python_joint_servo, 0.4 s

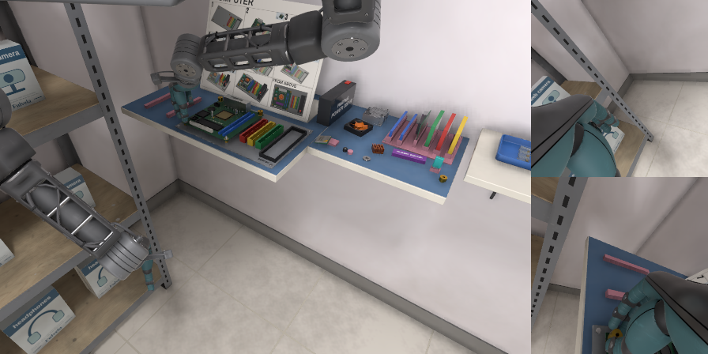R joints 40 19 -92 94 9 -54 59, 391 81 914, 0 0 -100, 81 59 0, 10, tips 16 34 125, 24 58 125, 6 59 126, -10 40 66. L joints -9 7 -83 44 -48 -63 145, 75 111 632, -1 0 -100, -88 -48 1, 96, tips 15 12 123, 21 -106 124, 4 -106 125, -13 -107 122. Torso joints 577. Camera -371 -267 1364, 76 11 -64, 15 -99 0
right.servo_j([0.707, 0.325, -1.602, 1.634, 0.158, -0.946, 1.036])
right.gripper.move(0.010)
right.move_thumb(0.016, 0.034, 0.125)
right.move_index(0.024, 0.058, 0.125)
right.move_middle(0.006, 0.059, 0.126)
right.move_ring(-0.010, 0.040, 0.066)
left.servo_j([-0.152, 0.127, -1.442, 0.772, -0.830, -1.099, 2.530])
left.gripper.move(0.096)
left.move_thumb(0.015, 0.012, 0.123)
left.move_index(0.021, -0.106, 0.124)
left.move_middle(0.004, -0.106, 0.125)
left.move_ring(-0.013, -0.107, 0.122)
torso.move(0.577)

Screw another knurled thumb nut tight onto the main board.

right.servo_j([0.531, 0.163, -1.458, 1.553, -0.096, -1.387, 1.492])
right.gripper.move(0.000)
right.move_thumb(0.016, 0.044, 0.121)
right.move_index(0.022, 0.054, 0.124)
right.move_middle(0.006, 0.054, 0.123)
right.move_ring(-0.010, 0.040, 0.063)
left.servo_j([-0.151, 0.128, -1.442, 0.777, -0.828, -1.100, 2.527])
